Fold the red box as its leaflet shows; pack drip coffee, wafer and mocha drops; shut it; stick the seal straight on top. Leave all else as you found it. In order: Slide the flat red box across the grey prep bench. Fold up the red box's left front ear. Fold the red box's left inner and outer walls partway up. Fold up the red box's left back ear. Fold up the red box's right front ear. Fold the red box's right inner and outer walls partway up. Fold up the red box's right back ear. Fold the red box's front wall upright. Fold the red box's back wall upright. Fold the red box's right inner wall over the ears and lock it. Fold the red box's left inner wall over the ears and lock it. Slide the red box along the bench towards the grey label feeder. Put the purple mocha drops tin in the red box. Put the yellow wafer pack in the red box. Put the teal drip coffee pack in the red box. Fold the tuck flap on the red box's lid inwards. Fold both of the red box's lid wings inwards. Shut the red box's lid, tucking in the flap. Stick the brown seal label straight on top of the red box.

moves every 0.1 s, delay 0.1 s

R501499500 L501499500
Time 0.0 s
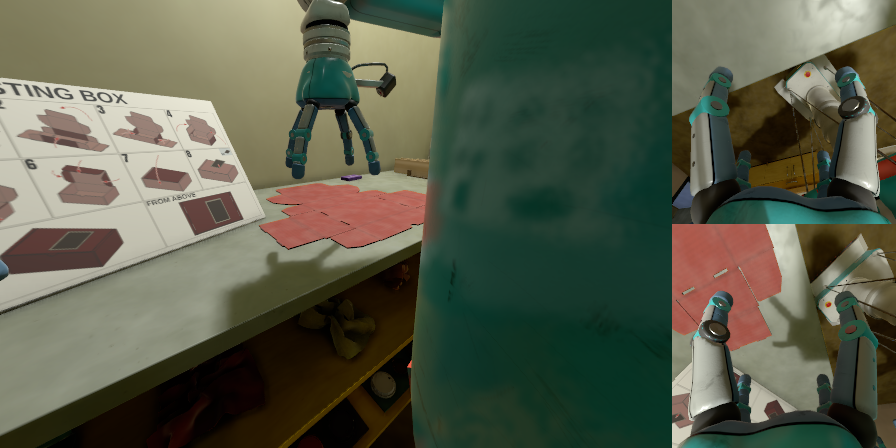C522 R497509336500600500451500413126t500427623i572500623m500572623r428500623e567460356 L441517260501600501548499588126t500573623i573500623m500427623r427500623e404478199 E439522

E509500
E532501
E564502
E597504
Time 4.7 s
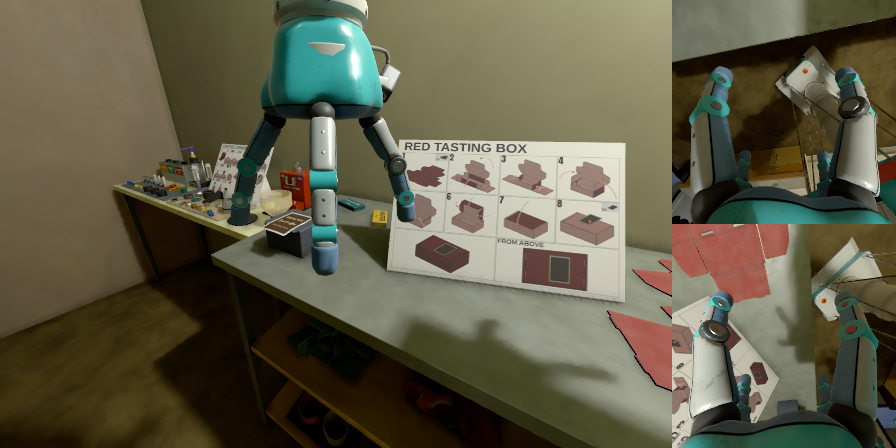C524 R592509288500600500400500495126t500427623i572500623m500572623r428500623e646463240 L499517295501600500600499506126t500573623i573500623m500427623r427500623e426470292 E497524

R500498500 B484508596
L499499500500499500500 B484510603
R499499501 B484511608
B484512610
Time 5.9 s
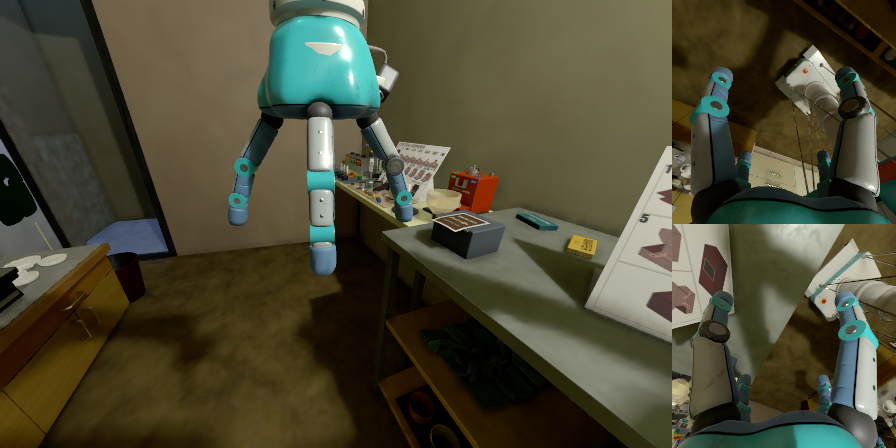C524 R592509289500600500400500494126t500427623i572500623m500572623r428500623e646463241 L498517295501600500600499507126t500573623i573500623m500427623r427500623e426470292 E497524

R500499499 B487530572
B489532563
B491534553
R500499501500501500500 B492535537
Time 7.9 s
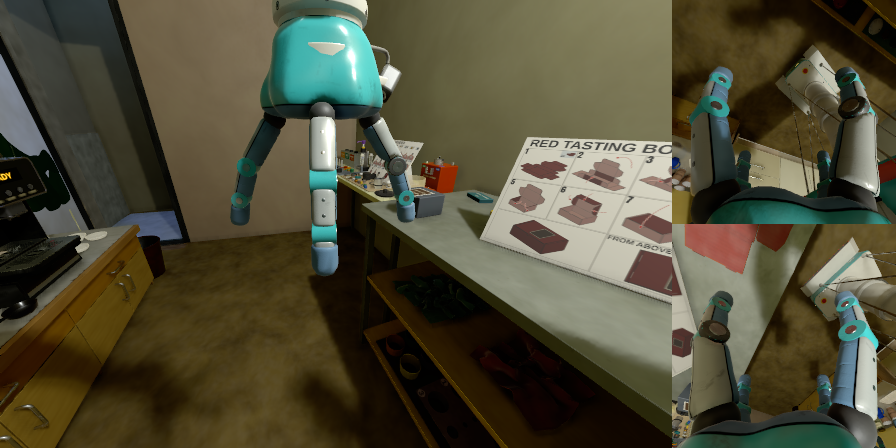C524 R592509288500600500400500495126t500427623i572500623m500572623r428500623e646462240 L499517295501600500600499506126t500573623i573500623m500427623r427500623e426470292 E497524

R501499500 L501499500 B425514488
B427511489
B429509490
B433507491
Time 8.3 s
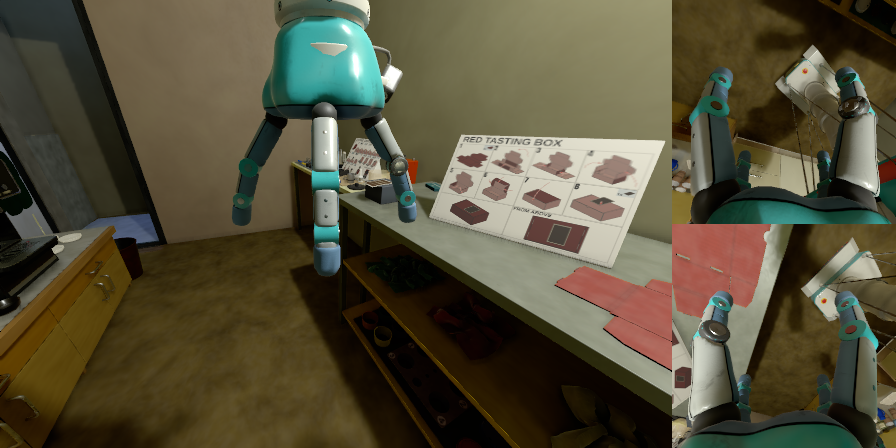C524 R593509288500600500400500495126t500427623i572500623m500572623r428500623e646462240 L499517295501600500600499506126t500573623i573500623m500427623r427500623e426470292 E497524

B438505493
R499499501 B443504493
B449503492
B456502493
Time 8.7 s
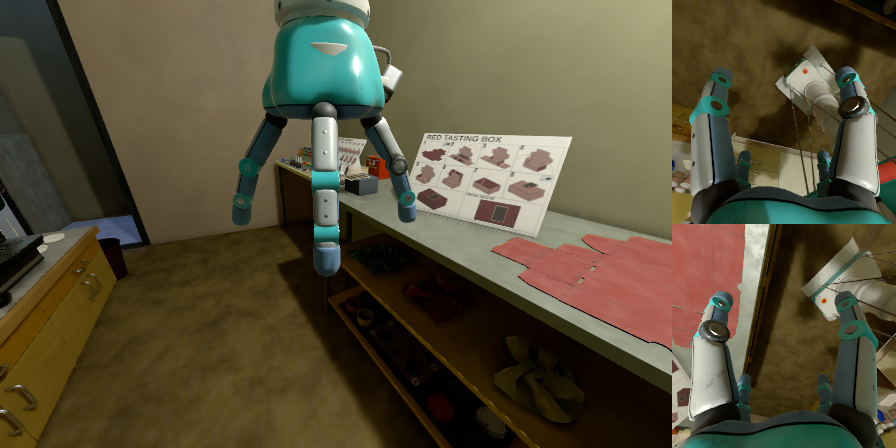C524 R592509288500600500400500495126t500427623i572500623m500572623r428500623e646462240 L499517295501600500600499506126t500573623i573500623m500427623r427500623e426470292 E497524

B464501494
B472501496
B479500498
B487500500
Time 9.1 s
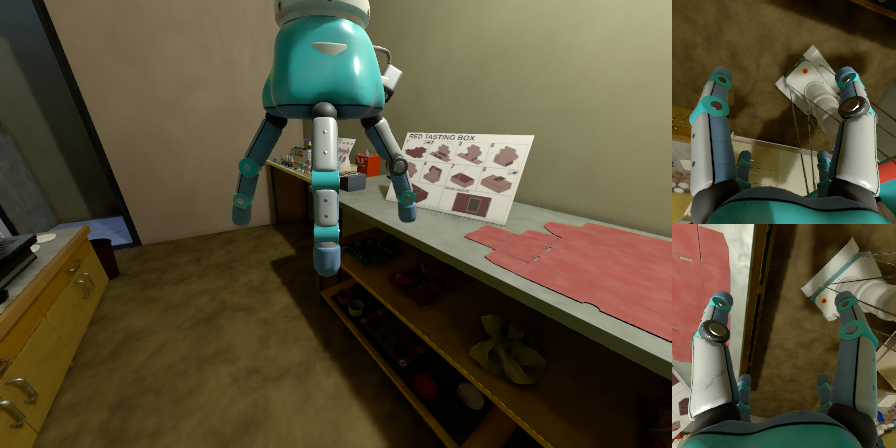C524 R592509288500600500400500495126t500427623i572500623m500572623r428500623e646462240 L499517295501600500600499506126t500573623i573500623m500427623r427500623e426469292 E497524

B496500500
B502500495
B507500486
B512499474
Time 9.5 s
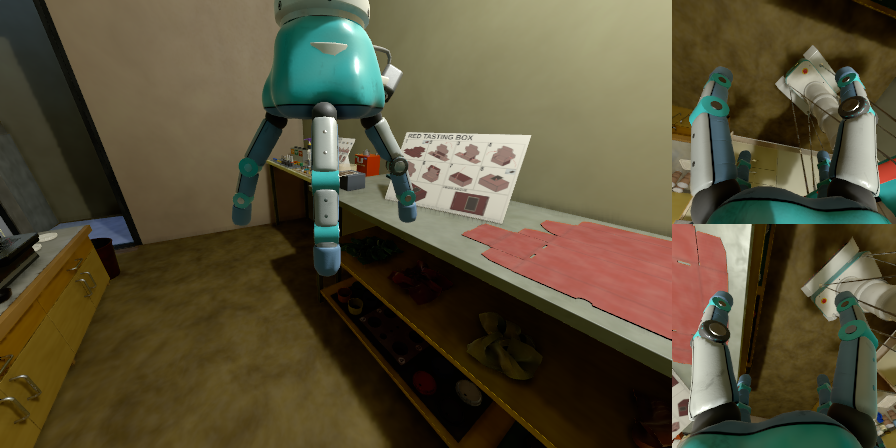C524 R592509288500600500400500495126t500427623i572500623m500572623r428500623e646462240 L499517295501600500600499506126t500573623i573500623m500427623r427500623e426469292 E497524

R501499498 B517499460
B520497452
B524496446
R500499500 L501499501 B529494441
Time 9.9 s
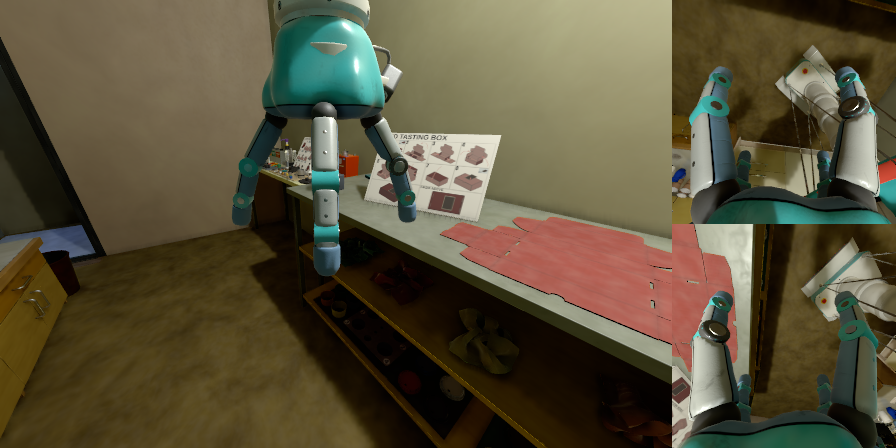C524 R593509288500600500400500495126t500427623i572500623m500572623r428500623e646462240 L499517295501600500600499506126t500573623i573500623m500427623r427500623e426470292 E497524

B532493439
B534491441
B536490443
R500499500 B538488445
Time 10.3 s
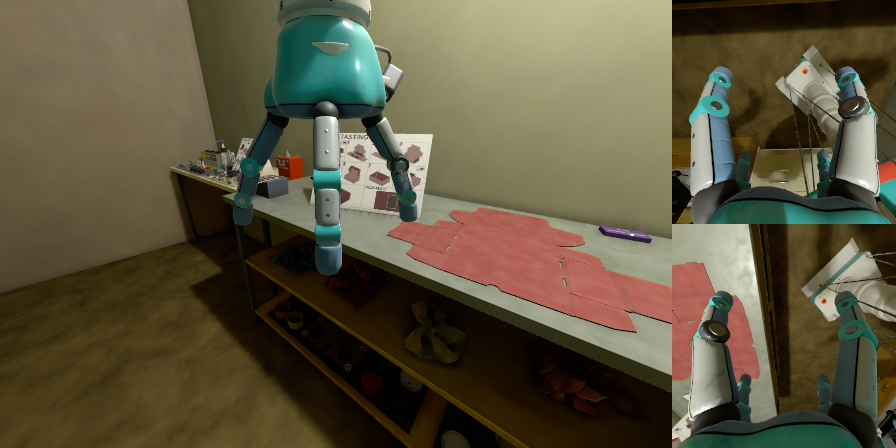C524 R593509288500600500400500495126t500427623i572500623m500572623r428500623e646462240 L499517295501600500600499506126t500573623i573500623m500427623r427500623e427469293 E497524

B539486441
B541484439
B541482439
R501499500 B541481440
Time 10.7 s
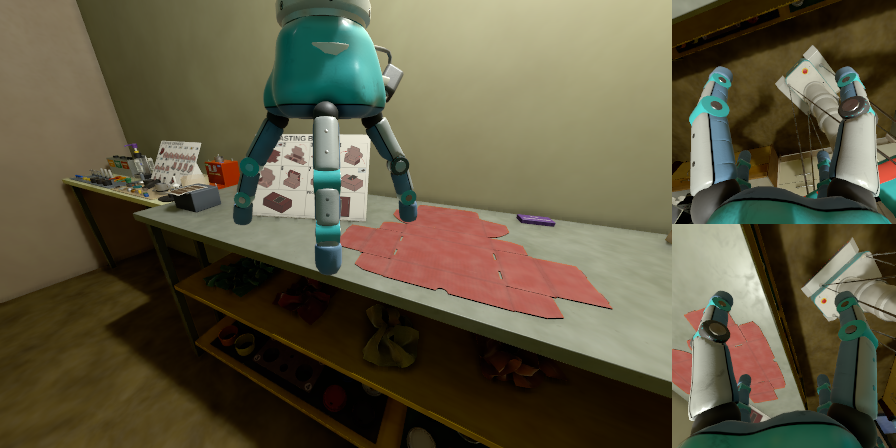C524 R593509288500600500400500495126t500427623i572500623m500572623r428500623e646461239 L499517295501600500600499506126t500573623i573500623m500427623r427500623e427469292 E497524

B540479441
B538477444
B536475448
R500499500 B534473453
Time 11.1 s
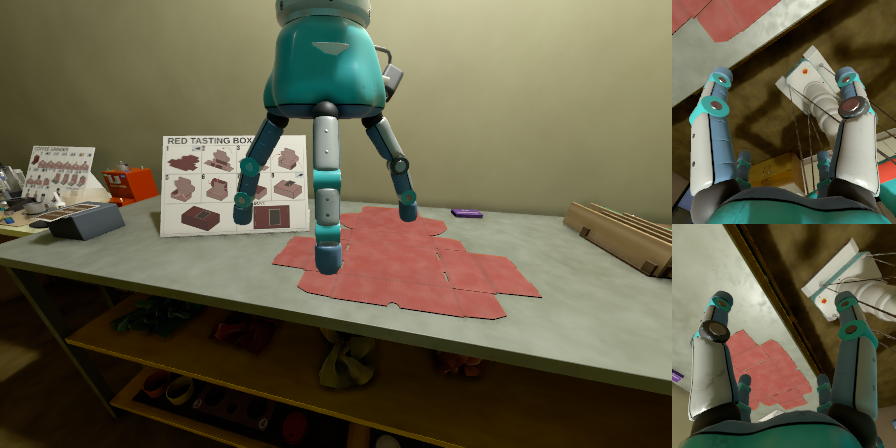C524 R593509288500600500400500495126t500427623i572500623m500572623r428500623e646461239 L499517295501600500600499506126t500573623i573500623m500427623r427500623e427469292 E497524

B531471458
B527470463
B523468471
B519466480
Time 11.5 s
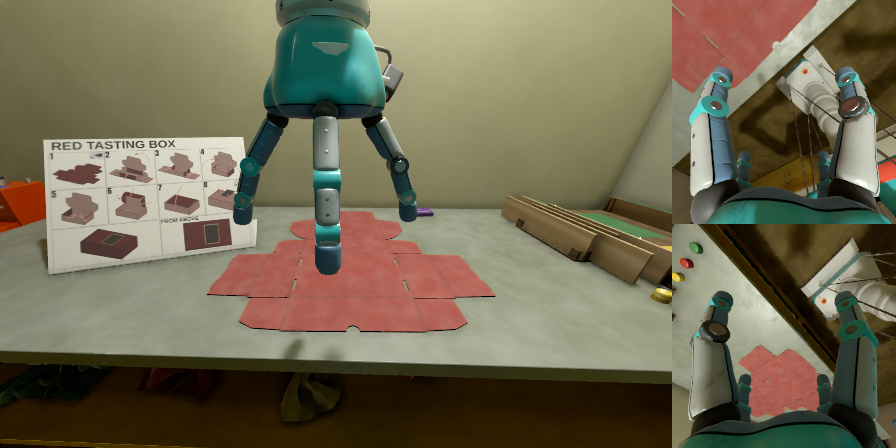C524 R593509288500600500400500495126t500427623i572500623m500572623r428500623e646461239 L499517295501600500600499506126t500573623i573500623m500427623r427500623e426469292 E497524

R500499500 B515465487
L500499499 B511464495
B506463504
R500498498 B501462513
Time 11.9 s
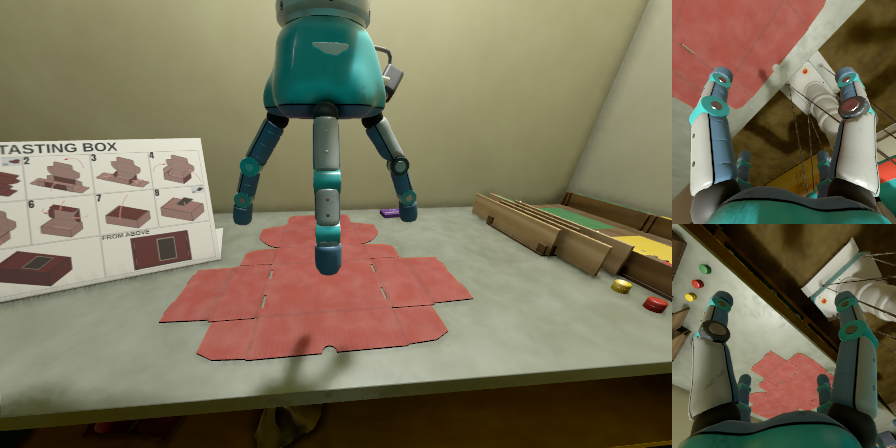C524 R593509288500600500400500495126t500427623i572500623m500572623r428500623e646461239 L499517295501600499600499506126t500573623i573500623m500427623r427500623e426469292 E497524

R499498498
hold
hold
hold
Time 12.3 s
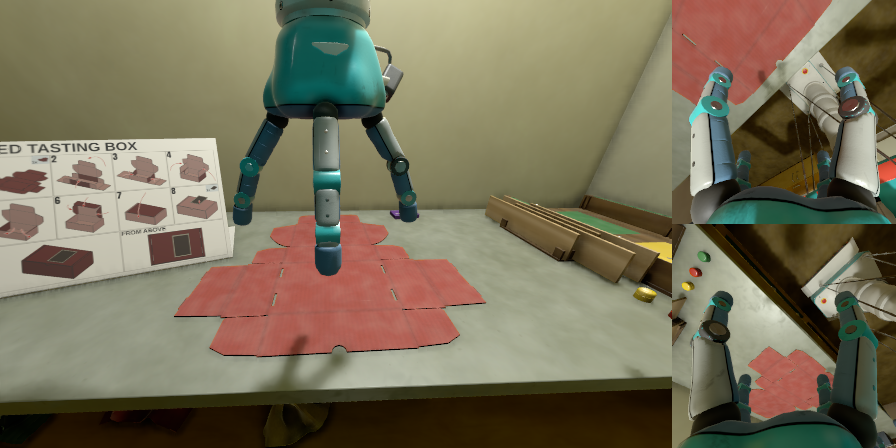C524 R593509288500600500400500495126t500427623i572500623m500572623r428500623e646462239 L499517295501600500600499506126t500573623i573500623m500427623r427500623e426469292 E497524

R500498498
hold
hold
B500500500
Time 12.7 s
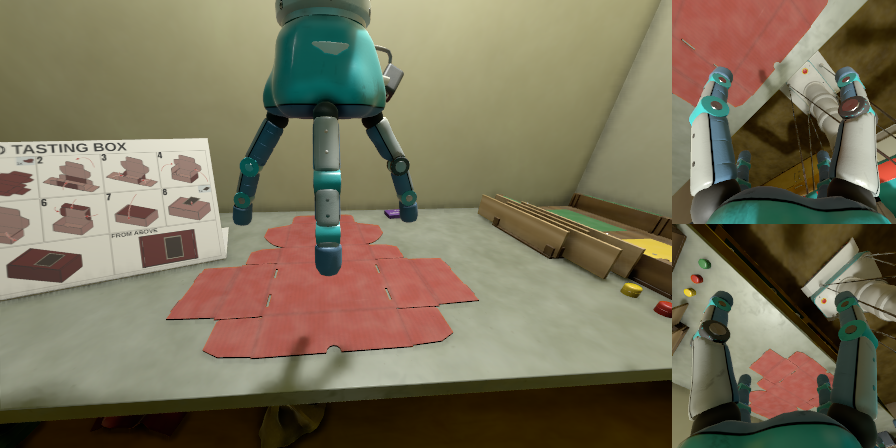C524 R593509288500600500400500495126t500427623i572500623m500572623r428500623e646462239 L499517295501600500600499506126t500573623i573500623m500427623r427500623e426469292 E497524

E502512
E505536
E509561
E511572
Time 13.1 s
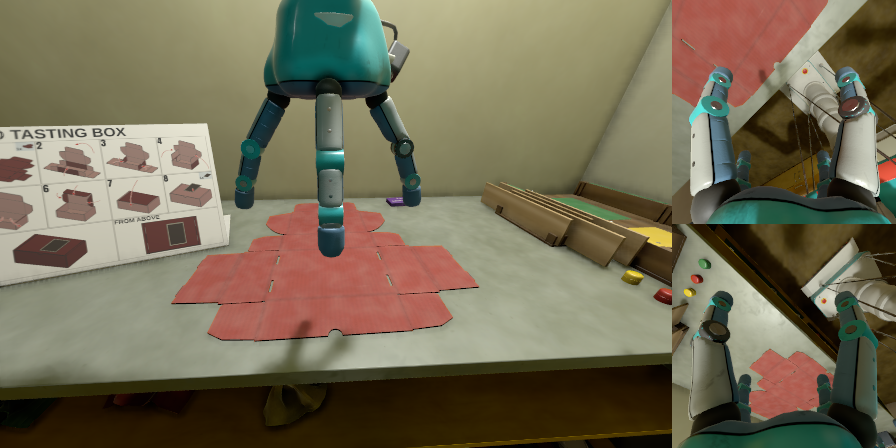C529 R593507287500600500400500497126t500427623i572500623m500572623r428500623e647460238 L500515296501600500600499504126t500573623i573500623m500427623r427500623e427467293 E498529

E509560
hold
hold
hold
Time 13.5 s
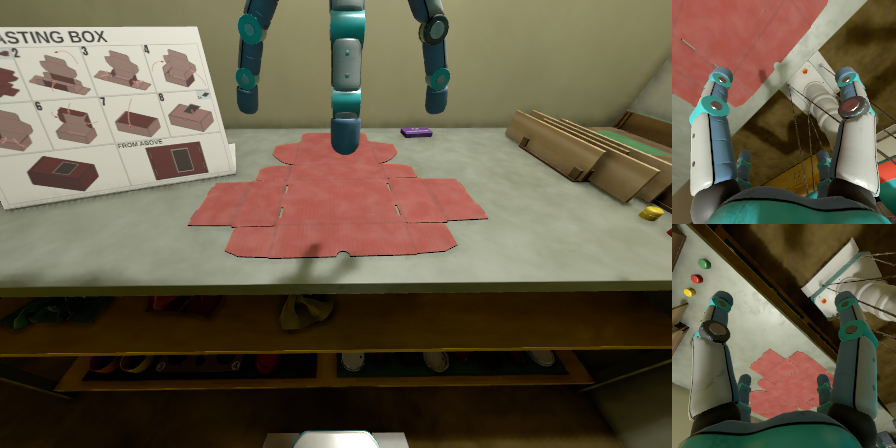C543 R596502286500600500400500500126t500427623i572500623m500572623r428500623e647454235 L502509298501600500600499501126t500573623i573500623m500427623r427500623e430462298 E500543

hold
hold
hold
hold
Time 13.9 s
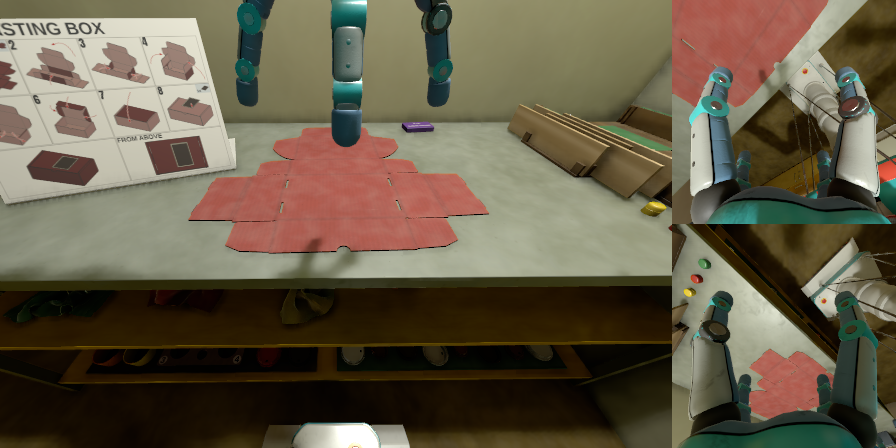C543 R596502286500600500400500500126t500427623i572500623m500572623r428500623e647454235 L502509298501600500600499501126t500573623i573500623m500427623r427500623e430462298 E500543

L479511498503506492500t500492500i491500500m500509500r509500500
L459523496507513484500t500488500i488500500m500512500r512500500
L449528494508515481500t500489500i489500500m500511500r511500500
L450527493507515481500t500491499i490500499m500510499r510500499
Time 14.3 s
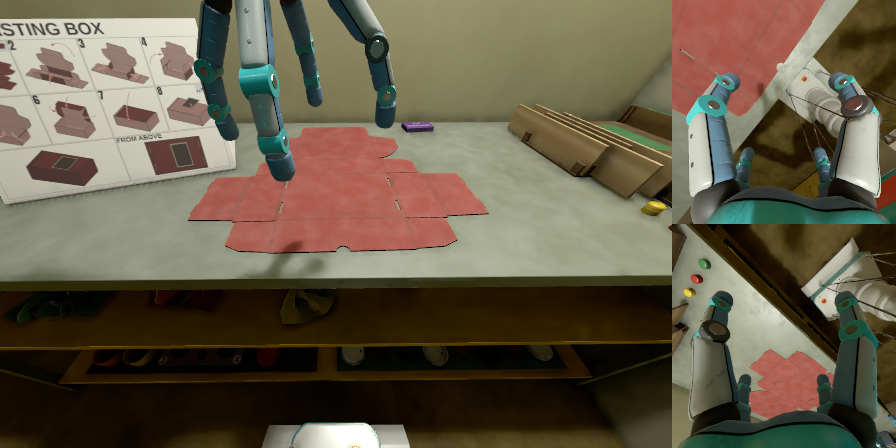C543 R596501286500600500400500500126t500427623i572500623m500572623r428500623e647454235 L489517297520598507597481485110t500562623i562500623m500438624r438500624e406471294 E500543

L453527493507516481500t500494500i491500500m500509500r509500500
L453526494508515482500t500495500i496500500m500504500r504500500
L454526495508514483500t500499500i498500500m500502500r502500500
L457525495507514483500t500496501i486500500m500514500r514500500
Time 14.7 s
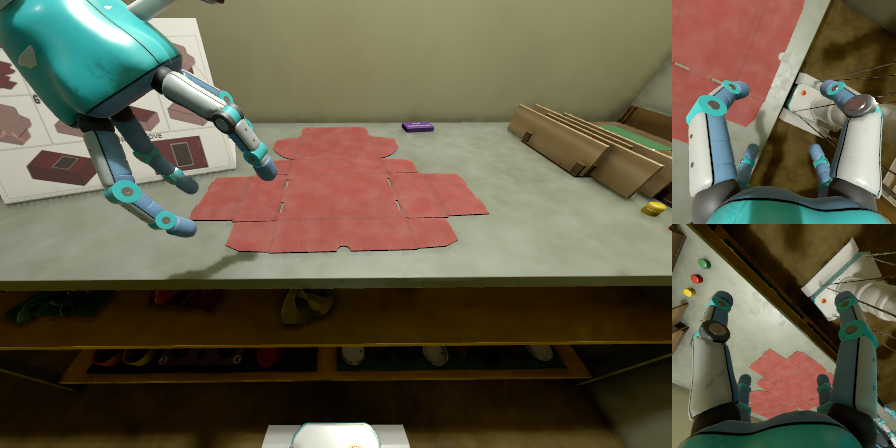C543 R596501286500600500400500500126t500427623i572500623m500572623r428500623e647454235 L469529295547587510583460461097t500556623i555500623m500445623r445500623e374480271 E500543

L460523495506514484500t500501500i498500500m500502500r502500500
L461522496506513484500t500498500i499500500m500501500r501500500
L463522498506512485500t500498500i505500500m500495500r495500500
L464521498507511486500t500498500e486516459
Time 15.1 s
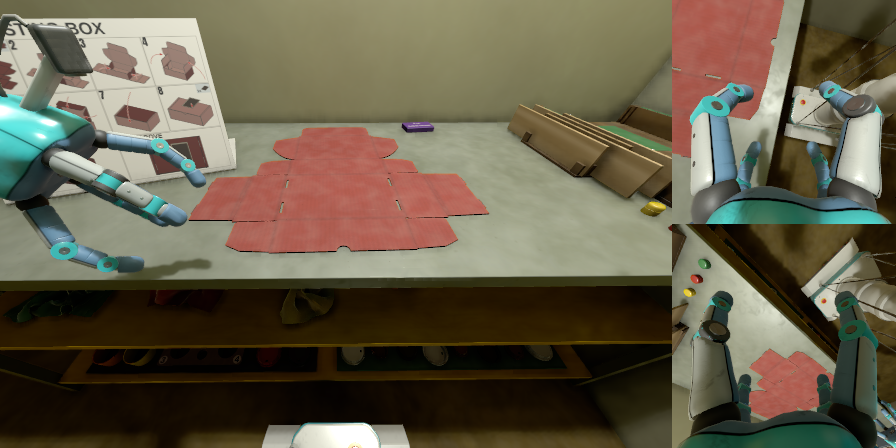C543 R596502286500600500400500500126t500427623i572500623m500572623r428500623e647454235 L452539293568573506563447443092t500554623i551500623m500449623r449500623e360480249 E500543

L464521497507512485500e492530459
L463522496507513485500e497531466
L475515497505509489500
L491505498
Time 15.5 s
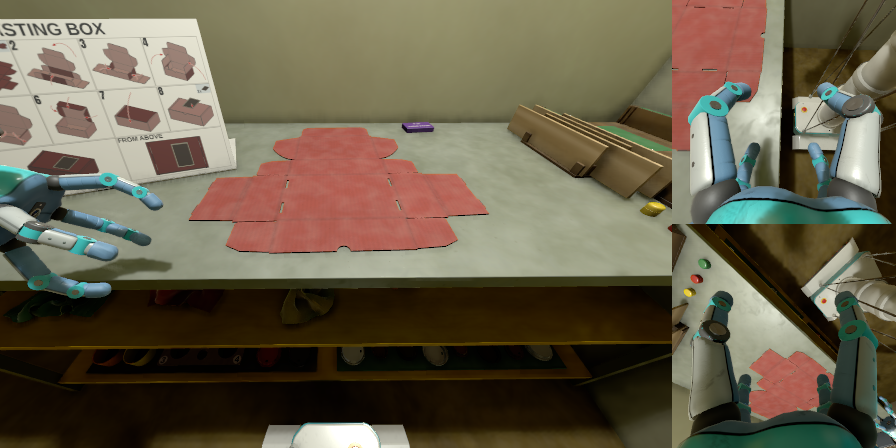C543 R596502286500600500400500500126t500427623i572500623m500572623r428500623e647454235 L438548292581558501542442430093t500553624i553500623m500447623r447500623e358491235 E500543

hold
hold
hold
hold
L501498499
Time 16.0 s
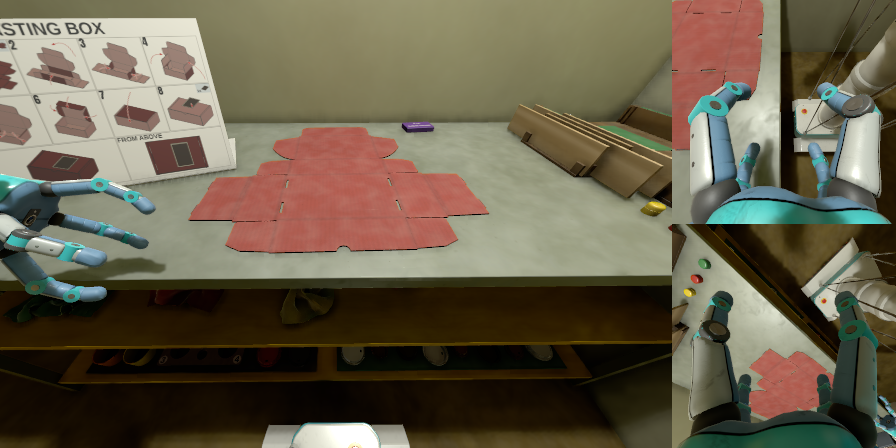C543 R596502286500600500400500500126t500427623i572500623m500572623r428500623e647454235 L438548292582558501541442430093t500553624i553500623m500447623r447500623e358491235 E500543

L501497499
hold
hold
hold
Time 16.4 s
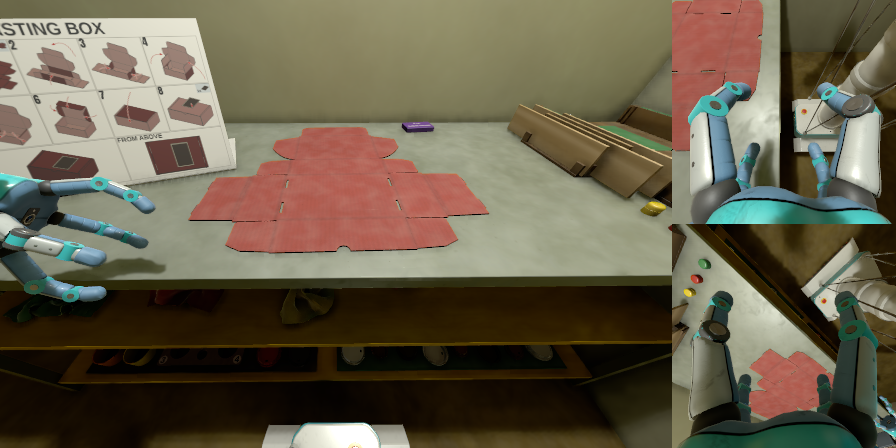C543 R596502286500600500400500500126t500427623i572500623m500572623r428500623e647454235 L438547292582558501541442430093t500553624i553500623m500447623r447500623e357491235 E500543

Rt500499499i501500499m500501499r499500499
Rt500491496i509500496m500509496r491500496
Rt500479488i521500488m500521488r479500488
Rt500473481i528500480m500528480r472500480
Rt500476480i525500479m500525479r475500479
hold
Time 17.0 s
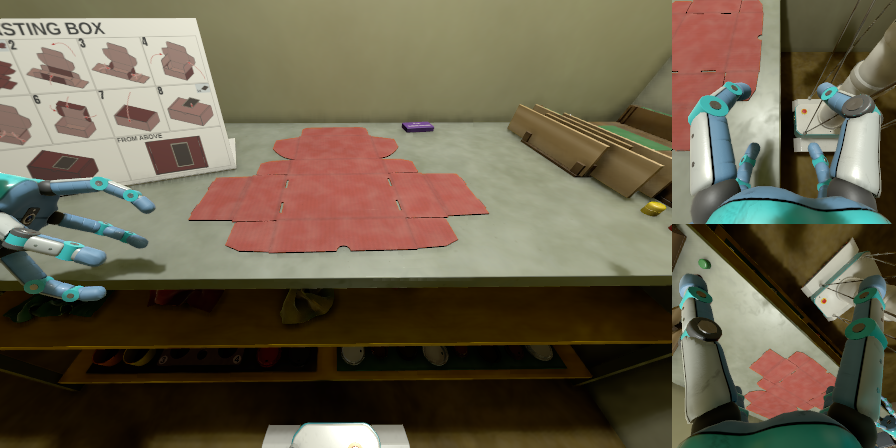C543 R596502286500600500400500500126t500401606i597500608m500597608r403500608e647454235 L438547292582558501541442430093t500553624i553500623m500447623r447500623e357491235 E500543

hold
hold
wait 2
R500499500500499500500
R499500502500497501500
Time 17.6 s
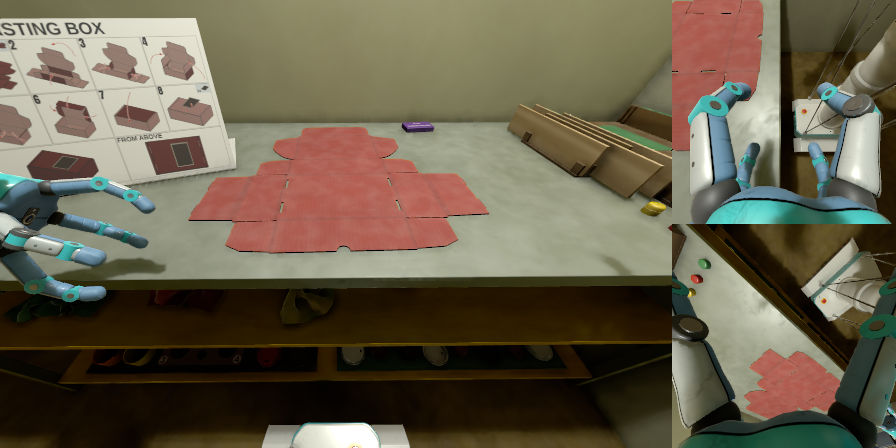C543 R596502286500600500400500500126t500396600i604500600m500604600r396500600e647454235 L438547292582558501541442430093t500553624i553500623m500447623r447500623e357491235 E500543

R499500504500495502500
R498501506501494502500
R497502509501491503500
R496503511501489503500e499507509
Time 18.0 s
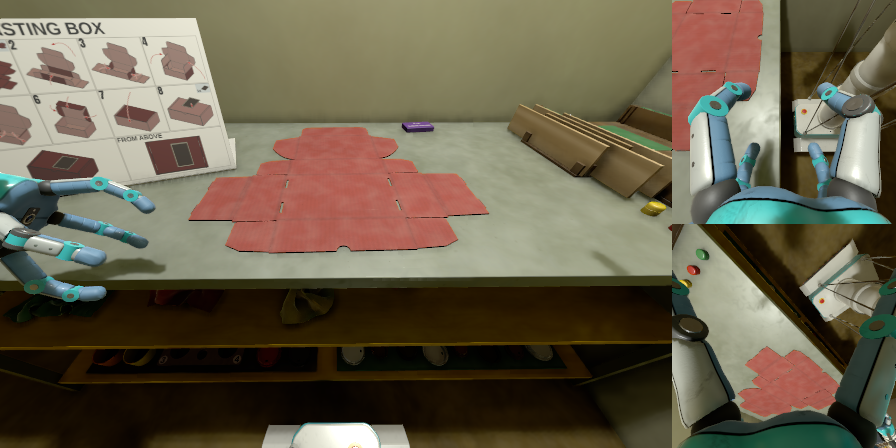C543 R595502288497600501400497492126t500395600i604500600m500604600r396500600e647457237 L438547292582558501541442430093t500553624i553500623m500447623r447500623e357491235 E500543

R496503512501487504500
R495504514502484504500
R494505516502482505500e498512512
R493506518502481505500e497512514
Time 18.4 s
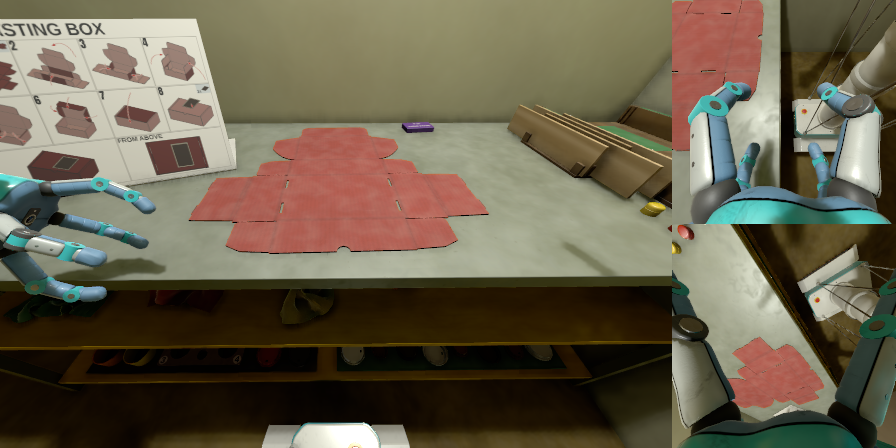C543 R593505294491600501405492470126t500395599i604500600m500604600r396500600e646461242 L438548292582558501541442430093t500553624i553500623m500447623r447500623e358491235 E500543

R491507519503479505500e495514517
R490509520504477505500e494516518
R489510521504475505500e493515519
R488511522505474505500e492515519
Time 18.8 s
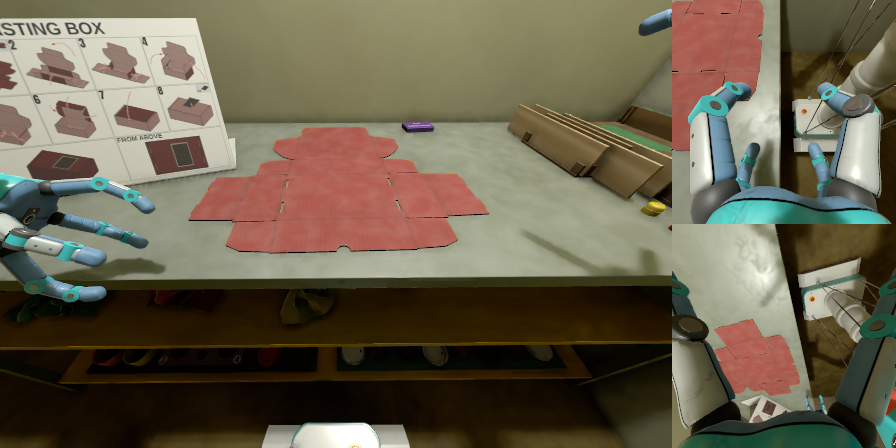C543 R588509303483599501421487441126t500395599i604500600m500604600r396500600e644468249 L438547292582558501541442430093t500553624i553500623m500447623r447500623e357491235 E500543

R486512522505472505500e490516521
R484513522506471504500e488516523
R482514523507470504500e486515524
R480514523507468504500e486514522
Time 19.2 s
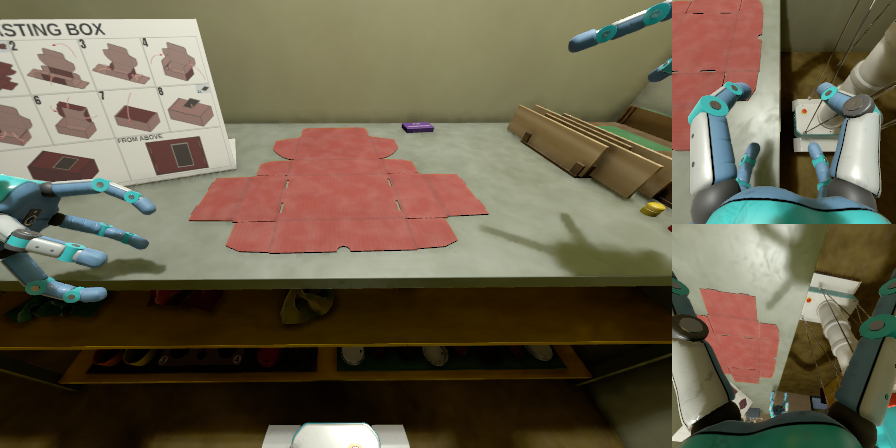C543 R582514313476597499454488412126t500395599i604500600m500604600r396500600e639474259 L438547292582558501541442430093t500553624i553500623m500447623r447500623e357491235 E500543

R479515522507467503500e483513524
R477516522508466503500e481512525
R475517521509466503500e480514523
R474517520509465502500e478512523
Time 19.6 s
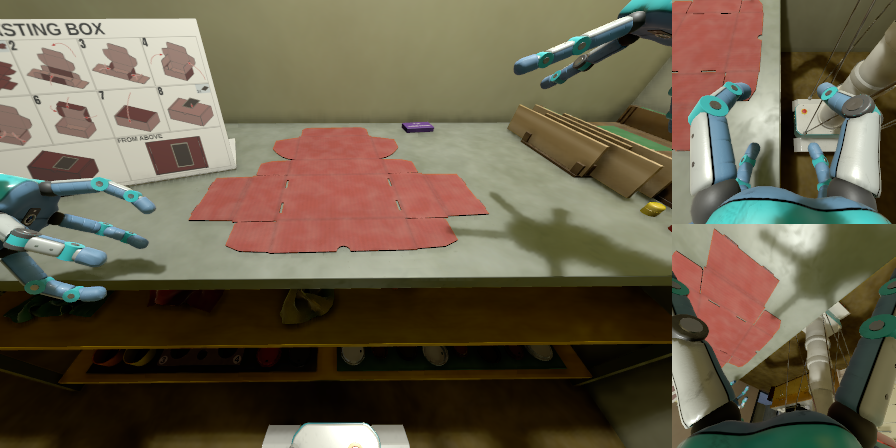C543 R572522323472596496502497400126t500395599i604500600m500604600r396500600e630480270 L438547292582558501541442430093t500553624i553500623m500447623r447500623e357491235 E500543

R473517518509465501500e476509524
R472517517509464501500e475508523
R472517516509464501500e474506522
R472516515509464500500
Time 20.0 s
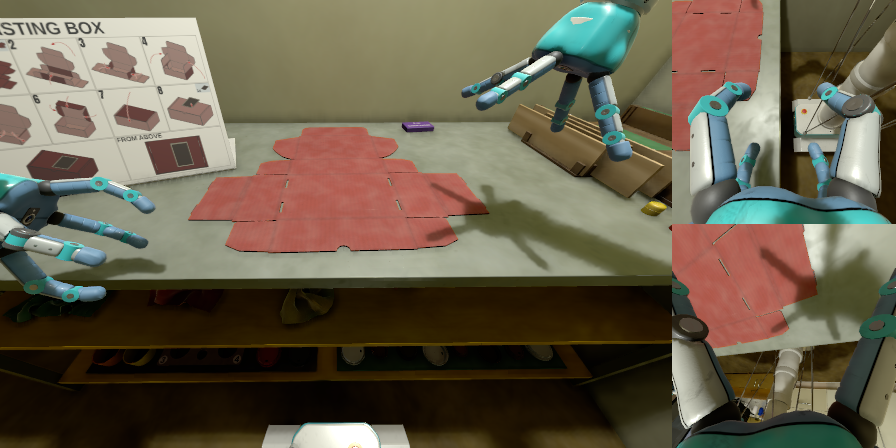C543 R560530331473596494553509416126t500395599i604500600m500604600r396500600e619484280 L438547292582558501541442430093t500553624i553500623m500447623r447500623e357491235 E500543

R472516513509464499500
R472515511508465499500
R473514510508465499500
R474513509508466498500e472500515
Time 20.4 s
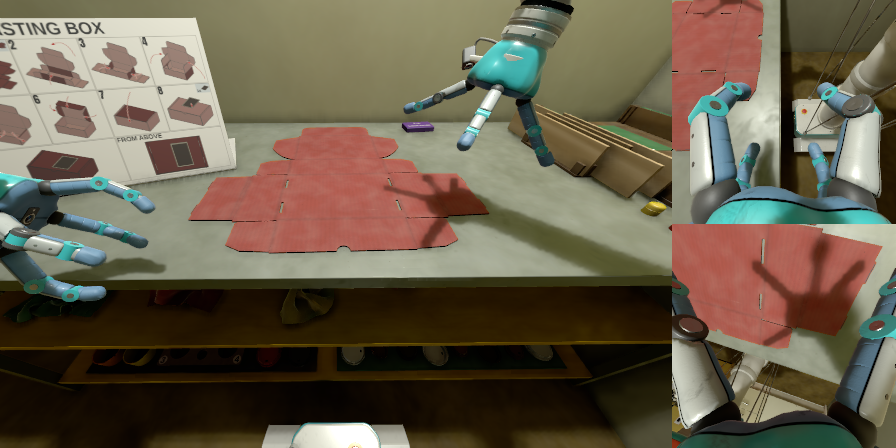C543 R548537337478597492588516456126t500395599i604500600m500604600r396500600e606486287 L438547292582558501541442430093t500553624i553500623m500447623r447500623e357491235 E500543

R476512508507467498500e473497514
R477510507507468498500
R478509506507470497500
R480508506506471497500
